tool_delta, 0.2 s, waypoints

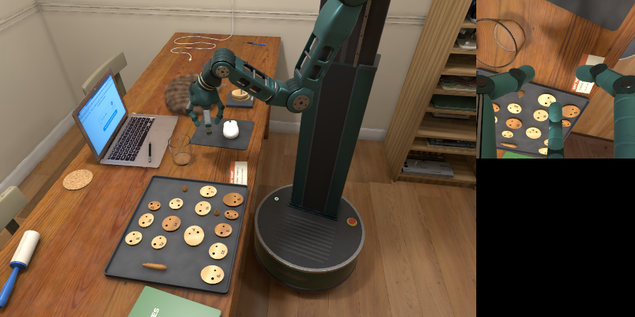R -116 658 909, 1 100 1, 94 0 -35, 56, tips 0 -37 153, 31 18 153, -31 18 153. Base. Camera 827, -1 67 75, 100 2 0

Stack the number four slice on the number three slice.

R399519524501499473499t500500500i500500500m500500500 B500500500
